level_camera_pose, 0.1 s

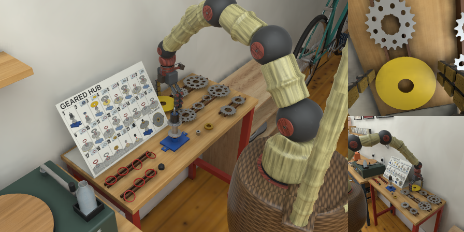R -33 908 1318, 0 100 0, 64 0 -76, 132. Base. Camera 919, 0 60 80, 100 1 0
R492727580500600500564500424132 B500500500

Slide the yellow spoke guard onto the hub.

R492727580500600500564500423114
